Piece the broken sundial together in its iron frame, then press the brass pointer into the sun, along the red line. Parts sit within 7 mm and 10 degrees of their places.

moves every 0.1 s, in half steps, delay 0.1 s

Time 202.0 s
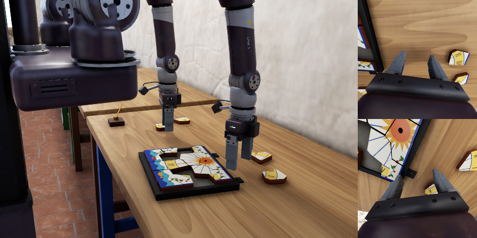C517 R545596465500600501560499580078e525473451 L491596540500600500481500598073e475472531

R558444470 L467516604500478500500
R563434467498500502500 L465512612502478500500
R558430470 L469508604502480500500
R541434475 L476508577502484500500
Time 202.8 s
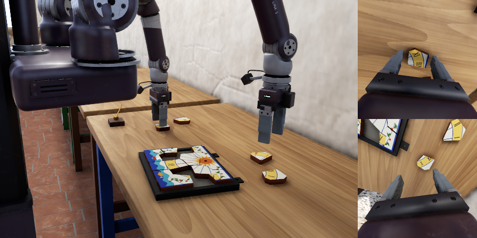C517 R561575457500600500560500580078e527460441 L482603570500600500461500592073e465481549

L498512498
L498506498
L498502498
hold
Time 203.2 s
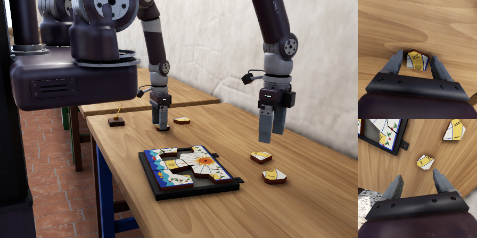C517 R561575457500600500560500580078e527460441 L482605570500600500461500592073e465483549

hold
L498498500
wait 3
L498498498500500500469
hold
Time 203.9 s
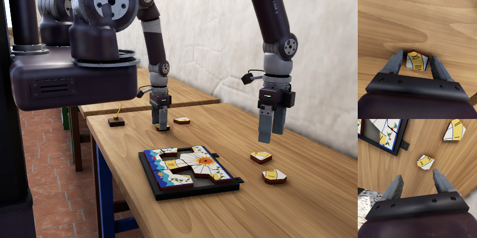C517 R561575457500600500560500580078e527460441 L482605570500600500461500592055e465483549

hold
hold
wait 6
R502516500500510500500 L500480500
R505538505500522500500 L501464496
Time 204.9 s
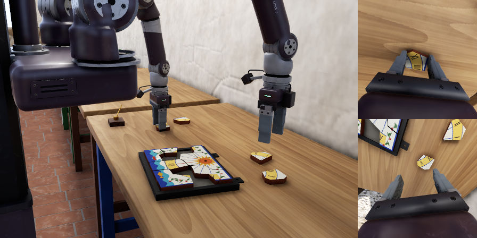C517 R562576457500600500562500578078e527461441 L482604570500600500461500592055e465482549

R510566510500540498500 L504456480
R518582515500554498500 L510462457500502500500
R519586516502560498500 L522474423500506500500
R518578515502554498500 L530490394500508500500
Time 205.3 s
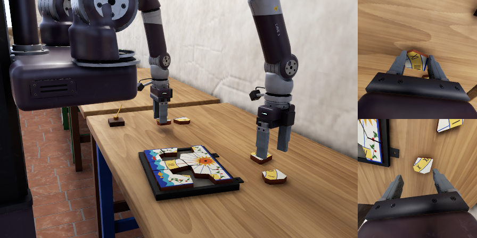C517 R566594461500600500588500548078e532476444 L486597559500600501463499593055e467474543

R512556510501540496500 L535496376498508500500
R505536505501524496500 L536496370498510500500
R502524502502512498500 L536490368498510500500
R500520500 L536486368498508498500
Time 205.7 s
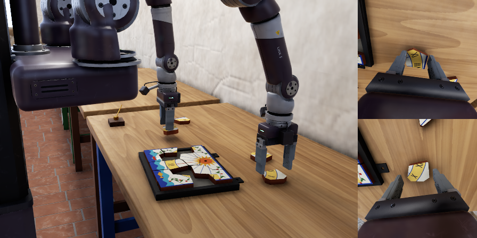C517 R567602462500600501594500533078e534485446 L494595532500600501469499595056e477471526

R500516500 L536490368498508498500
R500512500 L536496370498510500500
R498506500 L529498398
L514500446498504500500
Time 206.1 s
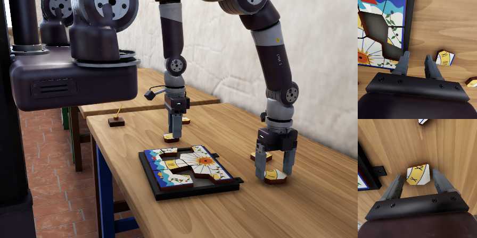C517 R567605462500600501594499534078e534488446 L500595510500600501474499597042e483469507

L503500484
hold
L498498502500500500531
R498496500 L494502511
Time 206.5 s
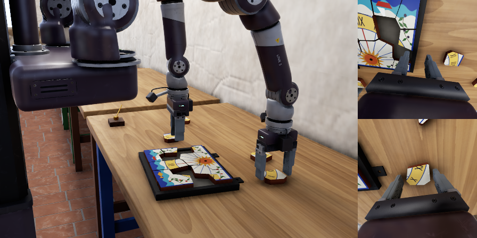C517 R567605462500600501594499534078e534488446 L501595508500600501475500597065e484470505

R498494500 L489506525500498500500
R498484500 L482510554500494500500
R498470500 L474516585500490500500
R496442497 L470518600500488500500
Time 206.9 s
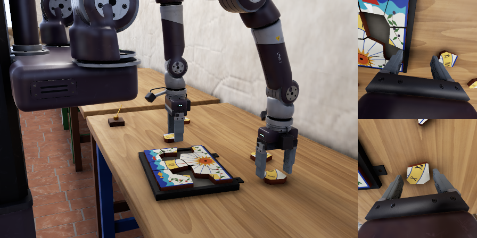C517 R567600462501600501594499534078e534485445 L497598522500600500470500595073e482472514

R494408491 L470518600500488500500
R492386486498500502500 L475516579500490498500
R493378484 L482514552
R494406489 L491514527
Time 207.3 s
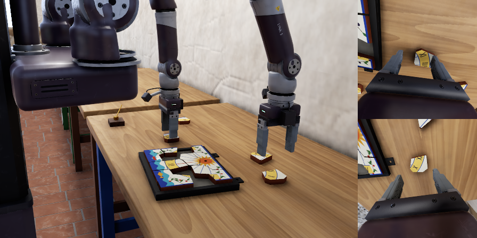C517 R566580460501600501594499534078e529466442 L493601535501600500465501594073e478476528

R497454493 L494518509
R498490498 L498518502
L500516500
L500508500500498500500
